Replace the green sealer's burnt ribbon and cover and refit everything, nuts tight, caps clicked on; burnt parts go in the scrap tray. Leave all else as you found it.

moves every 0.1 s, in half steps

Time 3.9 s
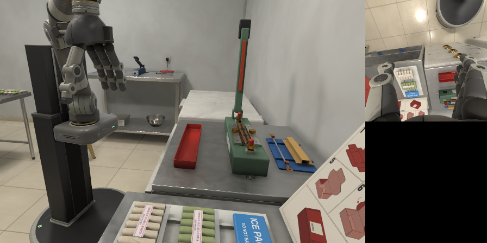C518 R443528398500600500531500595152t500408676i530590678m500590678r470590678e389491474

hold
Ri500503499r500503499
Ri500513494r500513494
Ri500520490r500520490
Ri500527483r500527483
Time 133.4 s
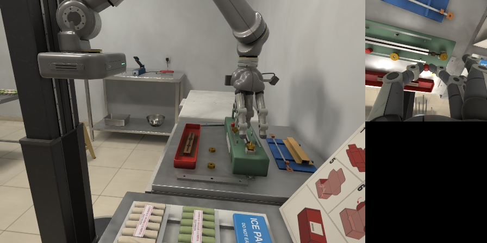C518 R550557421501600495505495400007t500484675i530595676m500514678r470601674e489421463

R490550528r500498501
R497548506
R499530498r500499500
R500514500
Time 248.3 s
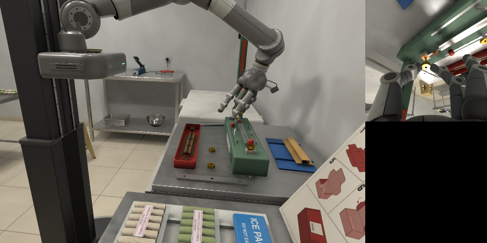C518 R564561480475595519428495431018t500478676i530596676m500519678r470598675e499446490

hold
R498504501
R500504500
R500506500
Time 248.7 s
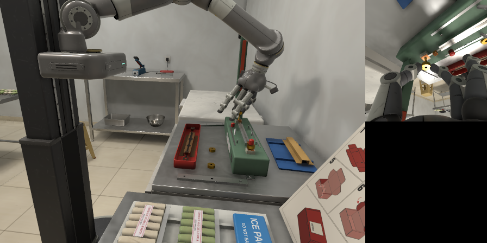C518 R564562480475595519428495431018t500478676i530596676m500519678r470598675e499447490

R500506500
R500506500
hold
hold
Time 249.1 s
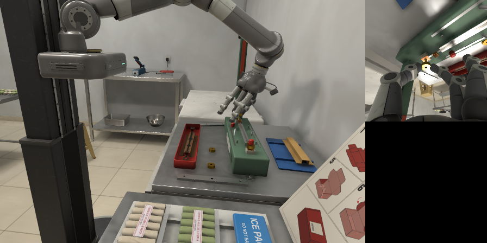C518 R564564480475595519428495431018t500478676i530596676m500519678r470598675e499448490

R499500498
hold
hold
R500506500
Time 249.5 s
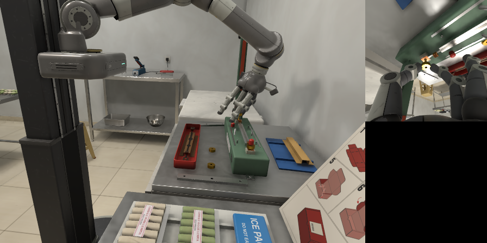C518 R564564480475595519428495431018t500478676i530596676m500519678r470598675e499447490

R500514500
R500516500
R500514500500508500500
R496510497500548500500
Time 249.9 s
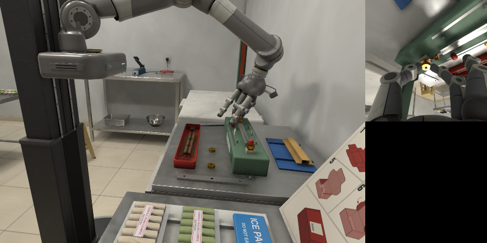C518 R564567480475595520426495433018t500478676i530596676m500519678r470598675e500449490

R494504494499590498500
R493500495499610498500e474472537
R492500498500614500500e470478550
R493502499500614500500
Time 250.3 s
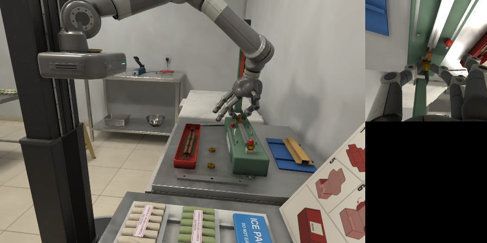C518 R564567480496595531400495502018t500478676i530596676m500519677r470598676e495444497

R493500499498614501500t500508497i500499500m500488495
R492500502498610501500t500503499m500496499
R495502503500604500500t500499500i500501500m500501500
R495498503499570498500t500498500i500501500m500502500
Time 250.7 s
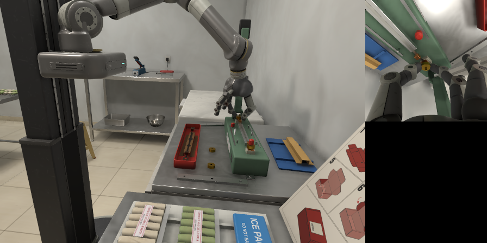C518 R563567480520595524435495576020t500477676i530595676m500520678r470598676e486443511

R496492502494528497500t500498500
hold
hold
Ri500502499r500502499
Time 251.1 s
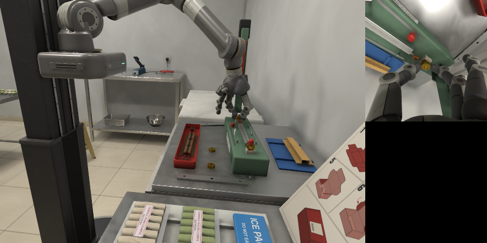C518 R563566480525595518445498584023t500475676i530596676m500521678r470598676e482442516

Ri500515492m500501500r500514492
R500498500499500498500t500502500i500528481m500500501r500527481
R500490500t500503499i500523484m500496499r500521485
R498482501497498499500t500502500i500514489m500499500r500513489
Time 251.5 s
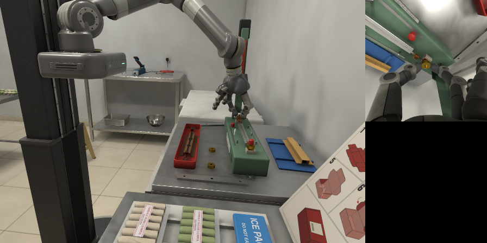C518 R563565480525595518445499584021t500476676i530619661m500521678r470620661e482442516

R500486500497470499500t500501500m500498500r500505496
R501496497499432498500t500504499i500499501m500493498r500499501e531488452
R505500493500408500500t500504500i500501499m500497500r500501499
R506500494501396502500t500504499i500499501m500495499r500499501
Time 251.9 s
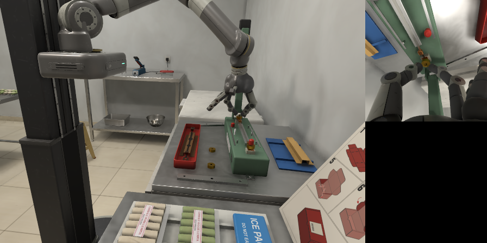C518 R563564480513595527410501543013t500480675i530624658m500516677r470623658e486439508

R505498497501388502500t500500501i500501499m500501501r500502498
R506500499501386502500t500501500m500498500r500500499
R506500499501386502500t500500501i500501499m500502501r500501499
R504500500502388499500
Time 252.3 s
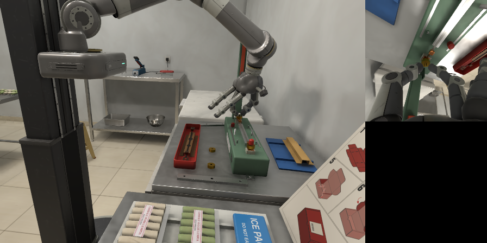C518 R564564480487595528409500458012t500481676i530624657m500516678r470625657e496442493

R505502502502406499500
R503512501500450500500
R500514500500504500500
R495508498500564500500e488492520
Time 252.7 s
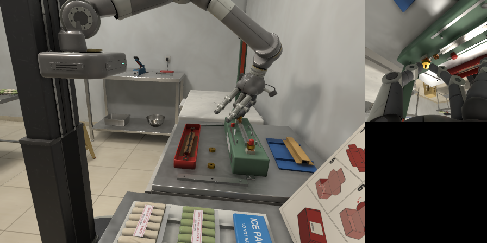C518 R564565480481595524421500439013t500480676i530624657m500517678r470625657e499446489

R492506498500604500500e476480536
R491504500500616500500
R491504500500618500500
R494504501500620500500
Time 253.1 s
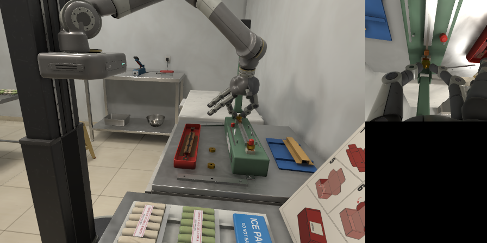C518 R563565480503595531400500510014t500480676i530625657m500518678r470625657e493441498

R494504501500616500500t500501499
R495504503498606501500e451510583
R495504503498596501500t500499499m500502500
R496496502499564498500t500497500m500504501
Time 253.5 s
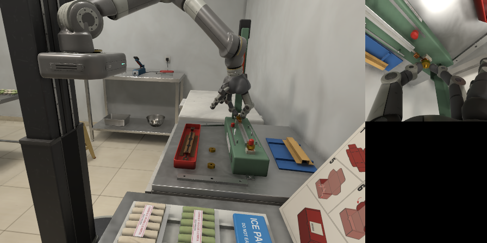C518 R563565481525595518442500582017t500479676i530625657m500519678r470625657e482441515

R497488499499526498500t500497500
Rt500498500m500502500
R501494497t500499500
R500498500
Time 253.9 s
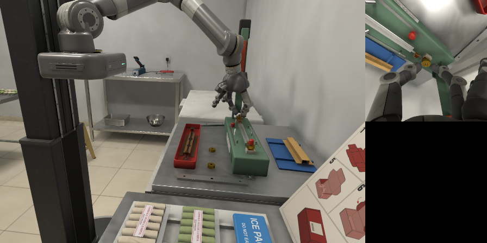C518 R563564480526595516447500585021t500477676i530625657m500521678r470625657e480441517

hold
hold
hold
R501500497500462500500t500501500m500499500
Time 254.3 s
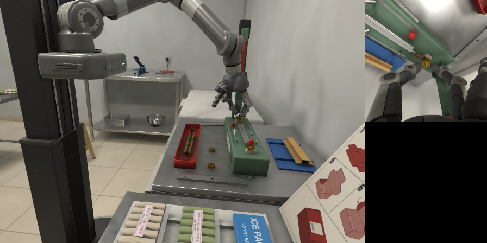C518 R562564481526595517443500582021t500477676i530625657m500521678r470625657e480441517

R503500496500424500500t500503499i500499501m500494498r500498502
R505500493501406502500t500501500i500501500m500499500r500499500
R506500494501396502500t500504499i500498502m500493498r500498502
R506498499501388502500t500501501i500499500m500499501r500501499e548512429
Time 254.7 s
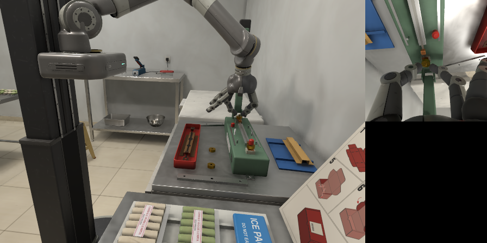C518 R563564480507595530402500522014t500479675i530623658m500516677r470624657e489438502

R506498499501384502500t500502499m500497499r500501500
R506500499500384500500t500506498i500499501m500491497r500496503
R505500502502386499500t500501500i500504496m500499500r500501499
R504504503503408501500t500504499i500503497m500495498r500498502
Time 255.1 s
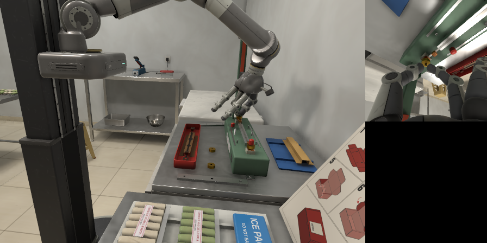C518 R564564480482595525421500439007t500482675i530620661m500512676r470623658e497443491

R502512499501454502500t500498501i500505496m500506502r500503498
R499514498500512500500i500503497
R496514497500570500500m500507503
R493512499500606500500t500499501i500505496m500508504r500502498e477480537
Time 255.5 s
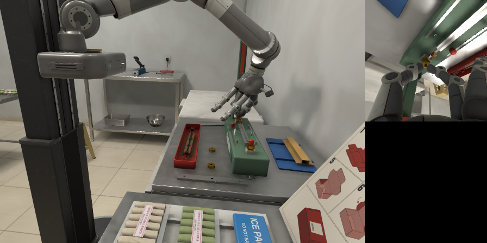C518 R564564479484595527414500449007t500481675i530619662m500511674r470623659e498444490

R492512502500618500500i500503497m500509506
R491512505500620500500m500511506
R492512506500618500500i500505496m500512507
R495512507500614500500i500503497m500513507
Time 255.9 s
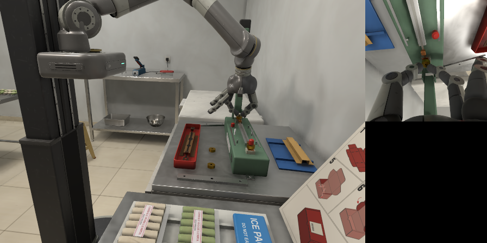C518 R563564480513595528410500543008t500481676i530619662m500512675r470623659e490439502

R495512507498606501500m500514507
R495514507498594501500t500496500i500505496m500519506e451522583
R497506504499560498500i500505496m500521506
R498500501499520498500t500501500m500518507
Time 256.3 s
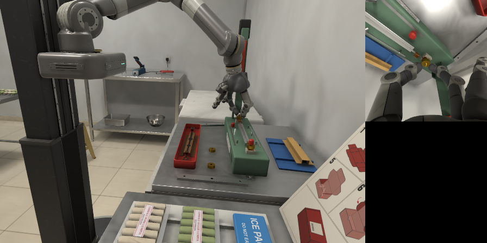C518 R563564481526595517445500584023t500478676i530621660m500524680r470623659e481441516

R501498497500472500500i500505496m500512505
R501496493500432500500m500492498
R503496494500410500500m500489496
R506498494500398500500m500491496
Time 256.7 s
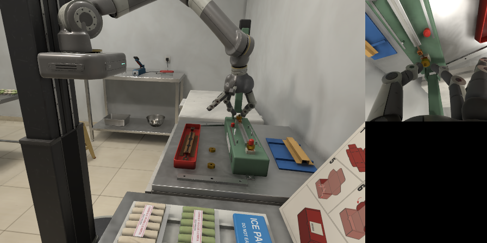C518 R563564480513595527410500544016t500481676i530623659m500520679r470623659e486438507

R507500496500388500500m500495498
R505500497500384500500
R506500499501386502500e537528451
R505500502501386502500
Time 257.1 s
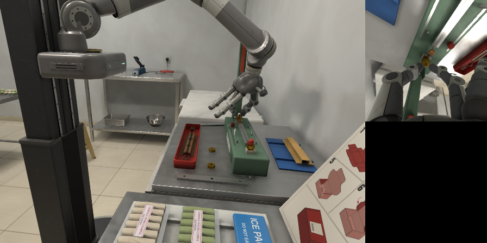C518 R564564480487595528409500458013t500481676i530623659m500517678r470623659e496442493

R505504502500404500500
R502510499500450500500
R497512499502504499500
R495508498502564499500
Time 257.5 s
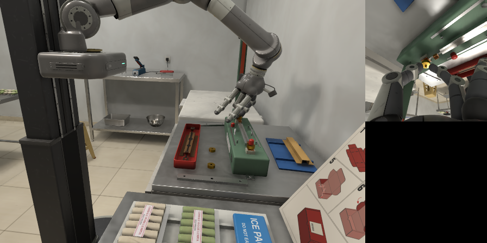C518 R564565480482595525421500439013t500481676i530623659m500517678r470623659e499445489

R494506497500604500500
R493504499500616500500e468476547
R493504499500618500500
R494504501498620501500
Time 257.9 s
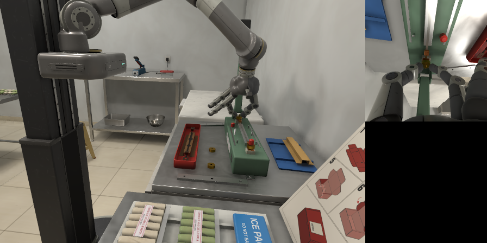C518 R563565480507595530402500521013t500481676i530623659m500517678r470623659e493440498

R494504501498616501500
R495504503500606500500
R495504503500594500500t500497500m500502500
R496498502500562500500t500495500m500504500
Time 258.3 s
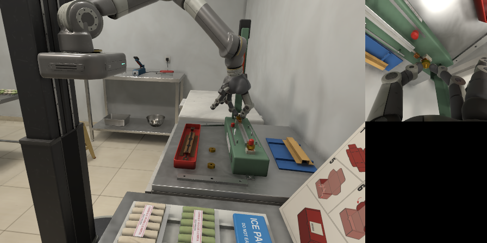C518 R563565481525595519442499581016t500479676i530623659m500518678r470623659e483440513

R498490501t500499500m500500501
R501490497497476499500t500503499m500496499r500502498e505492488
R502494495497434499500t500507498i500499501m500490497r500499501e528490455
R503500494500412500500t500501500i500502498m500499500r500502498
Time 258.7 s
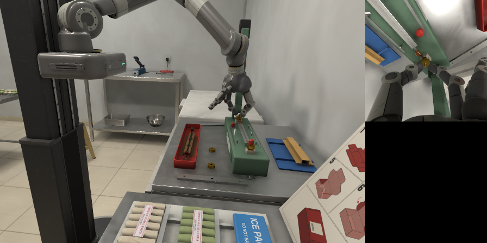C518 R563564480521595522427501568011t500480675i530623659m500515677r470622660e484439511

R506500494501398502500t500503499i500501499m500495498r500501499
R507498496501388502500t500499501i500503497m500503501r500503497
R505498497501386502500m500503501r500504496
R506500499503386501500
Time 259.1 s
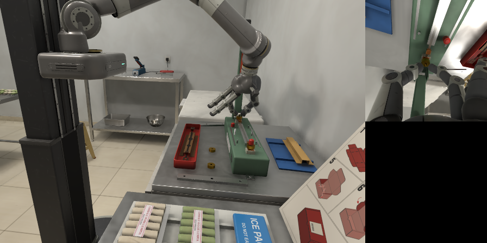C518 R563564480497595530400500492011t500481675i530622659m500515677r470621660e494440495

R507500501502386499500
R504504500500400500500
R503510501500444500500
R498514501500498500500e506514506
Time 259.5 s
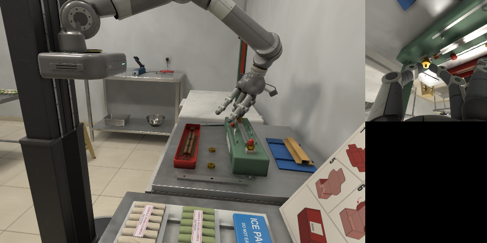C518 R564565480479595522428500431013t500481676i530622659m500517678r470622660e499445488

R495508498500558500500r500505496
R492506498500600500500
R493504499500616500500r500502498
R493504499500620500500
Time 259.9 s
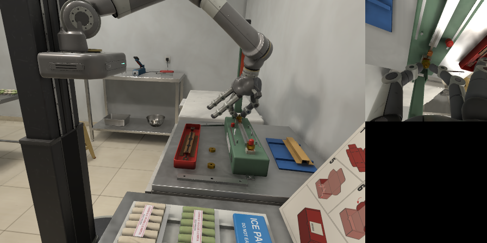C518 R563565480495595531401500485014t500480676i530622659m500517678r470625656e495441494

R494504501500620500500t500501500
R494504501500616500500e452496580
R495504503498608501500
R495504503498598501500t500499500m500502501
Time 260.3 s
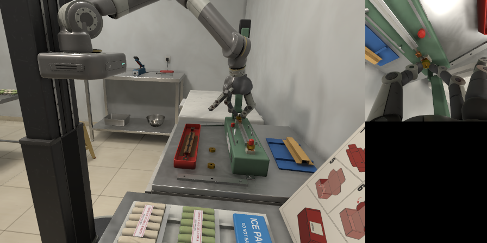C518 R563565480522595522430499572014t500480676i530622659m500518678r470625657e486439509

R496498502499566498500t500496500m500504501
R497490499499528498500t500496500m500505500
R499490498t500497500m500503500
R501494497500502500500t500499500m500501500
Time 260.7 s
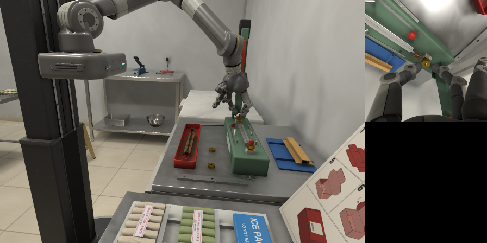C518 R563564480526595517447500585022t500476676i530622659m500522678r470625657e480440516

R500498500m500499500
hold
Rt500502500i500502498m500498500
R501500497500474500500t500502499m500497499
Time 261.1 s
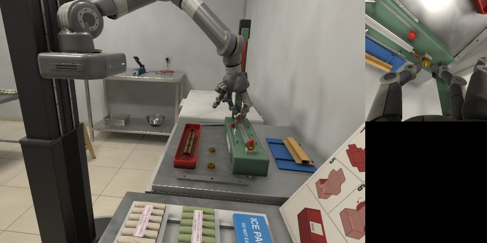C518 R563564480526595517447500585021t500477676i530622659m500521678r470625657e480440516

R503500496500436500500t500501500m500499500
R503500494500412500500t500502500m500497499
R504500495500398500500t500506498i500501499m500491497r500495504
R505498497501390502500t500510496i500497503m500484494r500493506
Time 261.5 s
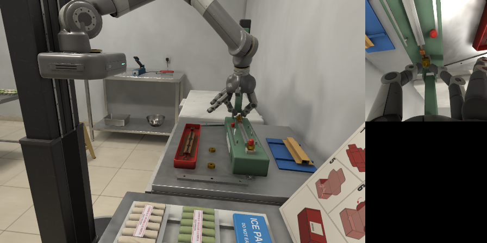C518 R563564480512595528408501538014t500479675i530621661m500516677r470624658e488437502

R506500499501386502500t500501500i500504497m500499500r500501499
R506500499501384502500t500503500i500502498m500497500r500499501
R506500499500384500500t500497502i500505496m500509504r500504496e534534461
R504502500500396500500i500504496
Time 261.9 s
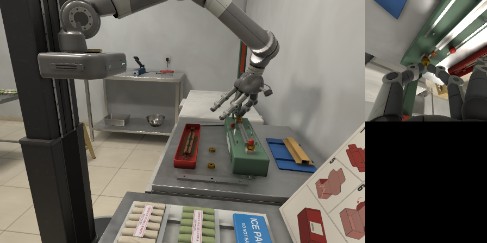C518 R564564480483595525418500443007t500483675i530621660m500514677r470622659e497443490

R503510501500440500500m500506502
R500514500500494500500i500504496
R496510497500554500500i500503497
R492506498500596500500t500499501
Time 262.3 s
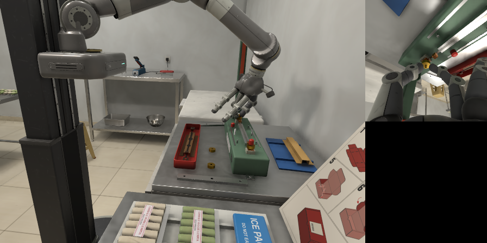C518 R564565480485595527412500452012t500482675i530621660m500517678r470624657e498445489

R493504499500616500500
R493506499500620500500t500499501i500503497
R493506499500618500500m500499500e459484567
R492504502500616500500
